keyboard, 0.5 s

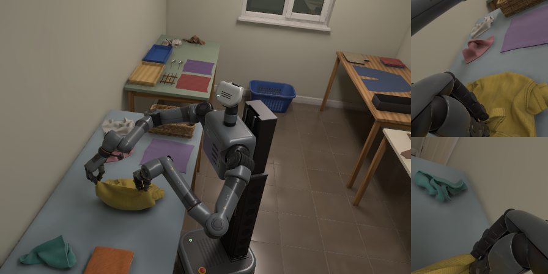R -423 1121 1187, 0 100 1, -81 0 -59, 0, tips 16 37 124, 24 51 124, 6 50 126, -13 47 121. L -191 1121 1164, 1 100 0, 58 0 -81, 0, tips 16 -38 124, 24 -53 125, 6 -52 126, -13 -48 120. Base. Camera 2098, 5 57 82, 100 -9 0

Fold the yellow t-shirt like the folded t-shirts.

R> a9 f51 s50 L> a8 f51 s49
